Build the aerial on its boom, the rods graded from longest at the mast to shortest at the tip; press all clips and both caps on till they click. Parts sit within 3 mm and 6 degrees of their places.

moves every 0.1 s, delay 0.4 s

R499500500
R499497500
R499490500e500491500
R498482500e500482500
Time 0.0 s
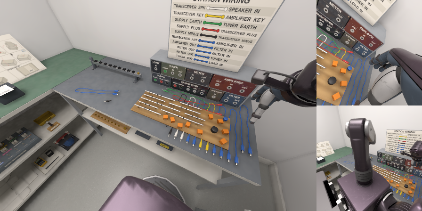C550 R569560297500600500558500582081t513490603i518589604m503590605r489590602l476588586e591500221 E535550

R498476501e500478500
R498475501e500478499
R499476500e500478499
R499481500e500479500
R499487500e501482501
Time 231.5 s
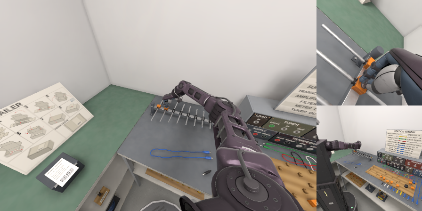C542 R514626387500600500407500536000t512537604i520541605m505542605r492535548l482535543e563576321 E472542

R518490471500513501500t500490500i501511501m500511500r500499504l500499502
R516498473499512501500t500482500i500517500m501517500r500498506l500499504
R512500477499510500500t500482501i500516500m500515501r500499505l501498505
R508500482500508500500r500499504
R506500486500506500500i499504500l501499503
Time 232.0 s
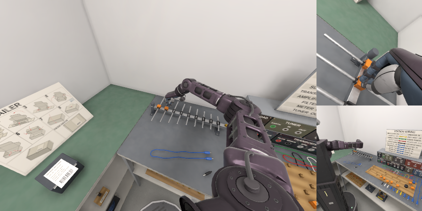C542 R519618378500600501412500547000t513537604i521543605m506544605r492535548l482535544e574571315 E472542

R503500492
R501500497500501500500l500500501
hold
hold
hold
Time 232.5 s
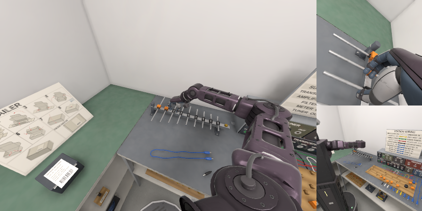C542 R525618368500600500421500561030t513518605i520561605m506561605r492533555l482533550e587566306 E472542

R499499499
B498499498
B494495494
B489489488
B483483481
B477478474
R501499498 B471473468
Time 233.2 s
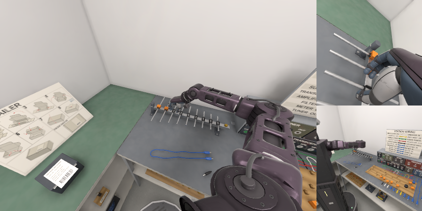C542 R525618368500600500421500561031t513517605i520561605m506561605r492533555l482533550e587565305 E472542

B466469463
B461465459
B457462455
B454460451
B452458448
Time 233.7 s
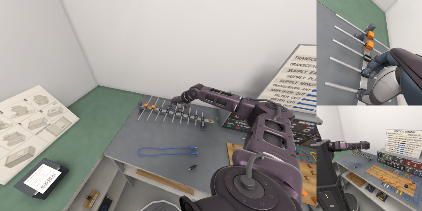C542 R526618368500600500421500561031t513517605i520561605m506561605r492533555l482533550e588565304 E472542

B450456446
B449455445
B448454444
B449455445
B449455445
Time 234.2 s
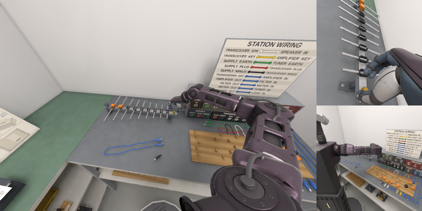C542 R525618368500600500421500561031t513517605i520561605m506561605r492533555l482533550e587565305 E472542

B450456447
B453458450
B457462454
B462466458
B466469462
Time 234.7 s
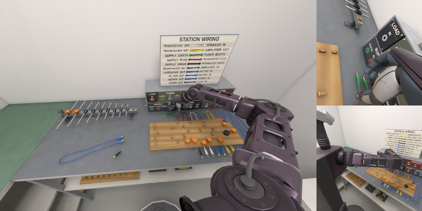C542 R525618368500600500421500561031t513517605i520561605m506561605r492533555l482533550e587565305 E472542

B470472467
B475477473
B481483479
B487488485
B493493492
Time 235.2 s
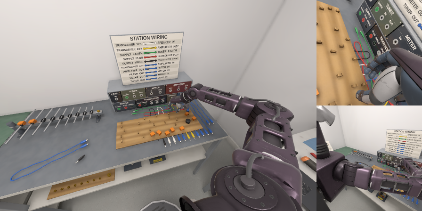C542 R525618368500600500421500561031t513517605i520561605m506561605r492533555l482533550e586565305 E472542

hold
hold
hold
hold
hold
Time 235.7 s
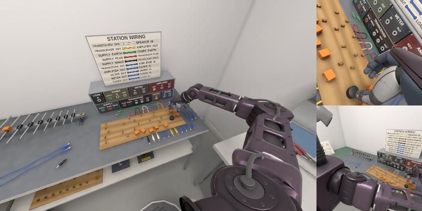C542 R525617368500600501421499561031t513517605i520561605m506561605r492533555l482533550e586565306 E472542

hold
hold
hold
R506500509500502500500
R513503520500505500500
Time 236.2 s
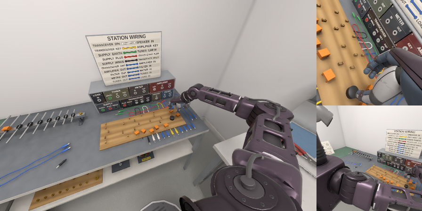C542 R525618368500600500421500561031t513517605i520561605m506561605r492533555l482533550e587565305 E472542

R518510528500507500500
R521518531500508500500
R518525525500507500500
R513530516501505499500
R507530508
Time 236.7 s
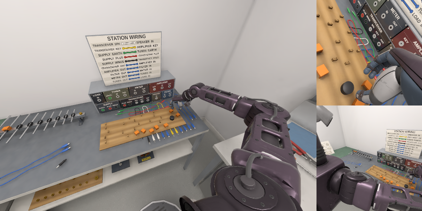C542 R529619374500600500424500565031t513517605i520561605m506561605r492533555l482533550e586566306 E472542

R503525503
R501515500
R499505499500500500500
hold
hold
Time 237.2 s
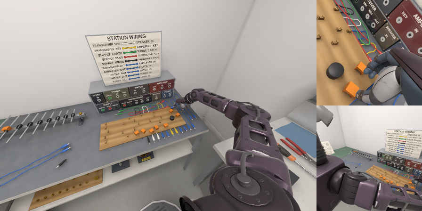C542 R537633384500600500430500571031t513517605i520561605m506561605r492533555l482533550e580573310 E472542

hold
hold
hold
R499498500
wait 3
R499506498500501500500
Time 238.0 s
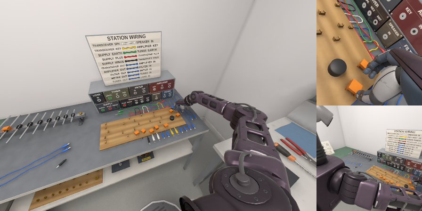C542 R537636384500600500430500571031t513517605i520561605m506561605r492533555l482533550e579575310 E472542

R499512498500502500500
R499515498
R499513499
R499511499
R499509499t500506500i500495500m500495500
R499506499
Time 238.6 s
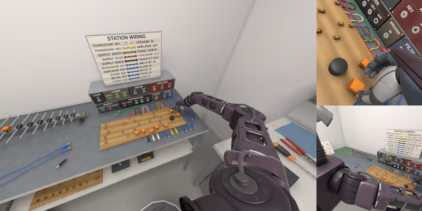C542 R537638384500600500431500572031t513517605i520561605m506561605r492533555l482533550e578576310 E472542

R499504499t500506500i500495500m500494500
Rt500505500i500495500m500494500
Rt499500500i500495500m500494500
Rt500503499i500499499m500499499
Rt501509497i500498499m499498498r500501498l500500498
